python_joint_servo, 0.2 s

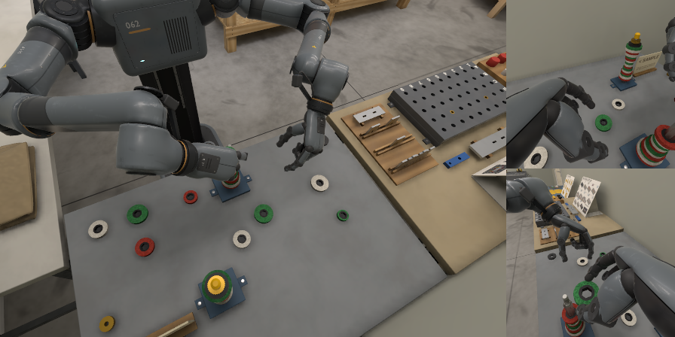R joints 78 50 -53 89 115 -69 16, 577 10 1061, -48 32 -82, 65 75 -8, 24, tips 17 19 123, 26 74 125, 6 45 65, -13 42 58. L joints 43 73 -34 112 89 -55 48, 602 171 992, -15 -55 -82, -99 14 9, 39, tips 17 -8 124, 27 -85 125, 6 -44 75, -13 -40 66. Torso joints 588. Camera 873 -102 1555, -42 27 -87, 45 89 6
right.servo_j([1.355, 0.871, -0.922, 1.548, 2.007, -1.201, 0.288])
right.gripper.move(0.024)
right.move_thumb(0.017, 0.019, 0.123)
right.move_index(0.026, 0.074, 0.125)
right.move_middle(0.006, 0.045, 0.065)
right.move_ring(-0.013, 0.042, 0.058)
left.servo_j([0.749, 1.273, -0.585, 1.952, 1.550, -0.964, 0.833])
left.gripper.move(0.039)
left.move_thumb(0.017, -0.008, 0.124)
left.move_index(0.027, -0.085, 0.125)
left.move_middle(0.006, -0.044, 0.075)
left.move_ring(-0.013, -0.040, 0.066)
torso.move(0.588)

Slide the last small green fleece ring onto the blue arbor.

right.servo_j([1.350, 0.881, -0.925, 1.587, 2.004, -1.191, 0.317])
right.gripper.move(0.009)
right.move_thumb(0.017, 0.026, 0.122)
right.move_index(0.026, 0.067, 0.124)
right.move_middle(0.006, 0.045, 0.064)
right.move_ring(-0.013, 0.041, 0.058)
left.servo_j([0.750, 1.273, -0.586, 1.953, 1.549, -0.964, 0.835])
left.gripper.move(0.040)
left.move_index(0.026, -0.085, 0.125)
